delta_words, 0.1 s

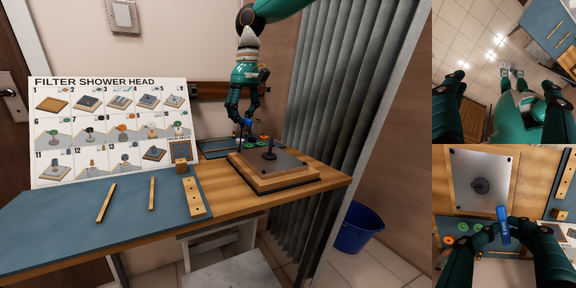R 78 101 455, -2 100 -1, -88 -2 -47, 10, tips 0 -14 145, 12 13 146, -12 15 146. L -298 -137 -91, 5 100 6, 59 -7 81, 126, tips 0 75 145, 12 -74 147, -12 -74 147. Base. Head -52 22. Camera 252, 0 37 93, 100 0 0

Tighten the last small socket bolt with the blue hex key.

R left 2 tipnear 1 cw 28 tipright 1 close 10t500519491i500486494m500480491 L right 0 B500500500
